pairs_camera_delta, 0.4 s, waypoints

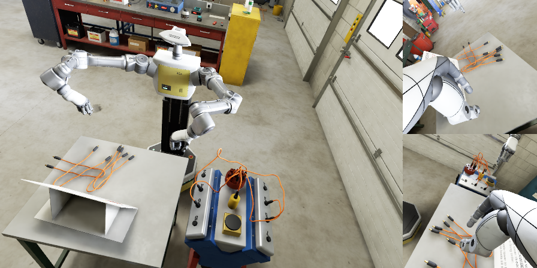R -631 -122 1289, -9 61 78, 94 31 -14, 15, tips 15 29 134, 17 73 136, 7 47 80, -11 44 71. L -112 74 1181, -10 72 69, 99 16 -2, 15, tips 15 -28 134, 16 -73 135, 7 -47 80, -11 -44 71. Base. Camera 1200, 14 -73 -66

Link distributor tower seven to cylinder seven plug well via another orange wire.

R: position x=+0 y=+0 z=+0 rotation rx=-0.1 ry=+0.0 rz=+0.0 grip=+1 thumb thumb_x=+0 thumb_y=-1 thumb_z=+0 index index_x=+0 index_y=+0 index_z=-1 middle middle_x=+0 middle_y=+0 middle_z=+0 ring ring_x=+0 ring_y=+0 ring_z=+0 | L: position x=+2 y=+0 z=+0 rotation rx=-0.1 ry=-0.1 rz=+0.1 grip=+1 thumb thumb_x=+0 thumb_y=+1 thumb_z=+0 index index_x=+0 index_y=+0 index_z=+0 middle middle_x=+0 middle_y=+0 middle_z=+0 ring ring_x=+0 ring_y=+0 ring_z=-1 | base forward=+12 left=-48 turn_left=-0.1
